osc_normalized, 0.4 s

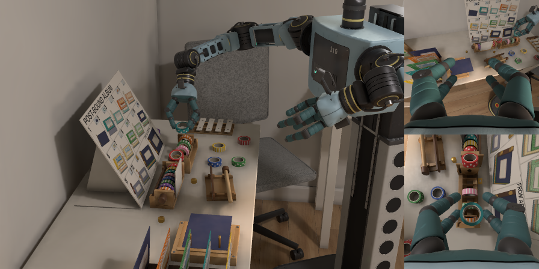R 511 -208 112, 25 54 -80, 91 -42 0, 36, tips 19 -26 131, 19 26 131, -19 28 131, -19 -28 131. L 400 329 318, 65 -54 -53, -64 -77 0, 56, tips 19 36 131, 19 -36 131, -19 -36 131, -19 36 131. Base. Camera 942 1350 814, -28 -87 -42, -95 31 0

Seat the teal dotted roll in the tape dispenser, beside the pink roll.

[-0.063, -0.157, -0.113, -0.111, 0.056, -0.008, 0.35, 0.000, 0.000, 0.000, 0.000, 0.000, 0.000, 0.000, -0.006, 0.001, 0.000, 0.007, -0.006, 0.000, 0.000, 0.000, 0.000, 0.000, 0.000, -0.02, 0.000, 0.000, 0.000, 0.000, 0.000, 0.000, 0.000, 0.000, 0.000, 0.000, 0.000, 0.000, 0.000, 0.000, 0.000]
